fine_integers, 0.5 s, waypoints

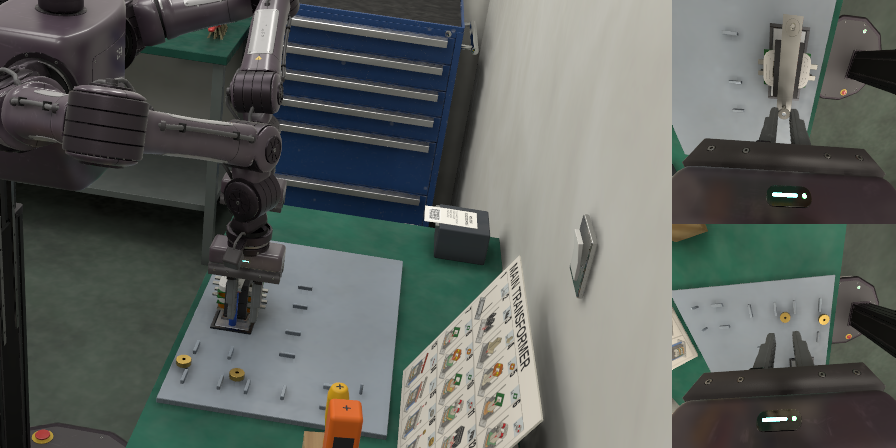R 423 -205 147, 0 0 -100, -100 -1 0, 24. L 382 59 134, 0 0 -100, -100 -1 0, 16. Base. Camera 618 -1462 975, -5 89 -46, 99 11 12
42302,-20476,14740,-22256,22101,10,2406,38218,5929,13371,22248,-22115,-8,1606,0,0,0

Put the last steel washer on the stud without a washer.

42310,-20482,14727,-22257,22102,11,2406,38210,5899,12590,22276,-22112,-32,916,-5,3,-1
